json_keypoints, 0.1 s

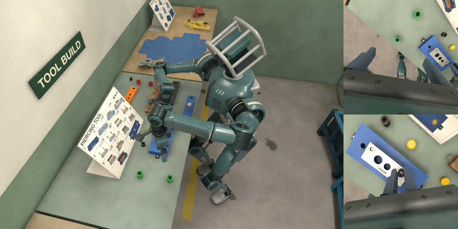R 415 -54 115, 24 9 -97, 36 -93 0, 15. L 493 268 296, 0 0 -100, 0 -100 0, 110. Base. Camera 599 821 1122, -19 -65 -74, -96 30 -2
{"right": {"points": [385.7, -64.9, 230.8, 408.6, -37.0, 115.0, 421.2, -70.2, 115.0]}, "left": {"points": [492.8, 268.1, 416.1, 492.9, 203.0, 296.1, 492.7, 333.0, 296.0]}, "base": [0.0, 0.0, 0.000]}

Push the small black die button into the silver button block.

{"right": {"points": [375.1, -48.6, 210.8, 401.0, -28.3, 95.0, 407.9, -47.1, 95.0]}}
